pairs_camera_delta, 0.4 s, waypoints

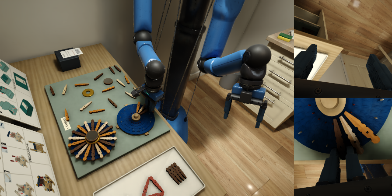R 15 44 866, -8 69 72, -67 -57 47, 16. L 341 76 651, -2 93 38, 80 24 -55, 94. Base. Camera 693, 8 -69 -72

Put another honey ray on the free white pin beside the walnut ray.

R: position x=-27 y=-28 z=+0 rotation rx=-0.2 ry=+0.5 rz=+0.5 | base forward=+0 left=+0 turn_left=+0.0
